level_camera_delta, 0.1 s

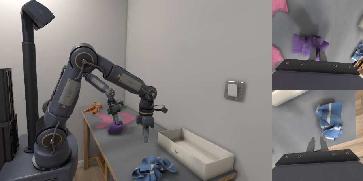R 55 334 708, 0 100 0, 19 0 -98, 18. L -125 400 1084, 28 91 -31, 61 -42 -68, 11. Base. Camera 1231, 1 14 99, 100 -4 0

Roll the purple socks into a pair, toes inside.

R500500500 L495502505488504490495
